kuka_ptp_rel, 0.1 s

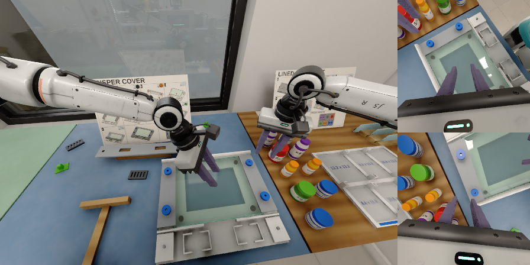R joints 92 51 -89 106 -88 92 77, 447 -235 107, 0 -1 -100, 37 93 -1, 40. L joints 106 24 -114 111 112 -44 151, 358 -43 91, -11 -45 -89, -97 23 0, 40. Torso joints 376. Base. Camera 151 2 497, 71 2 -71, 2 -100 0

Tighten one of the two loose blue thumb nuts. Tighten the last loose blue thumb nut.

R: PTP_REL {A1 -0.29, A2 0.56, A3 0.13, A4 1.20, A5 -0.25, A6 -0.18, A7 -7.31}
L: PTP_REL {A1 2.30, A2 0.63, A3 -1.57, A4 0.60, A5 -0.38, A6 -2.59, A7 0.77}
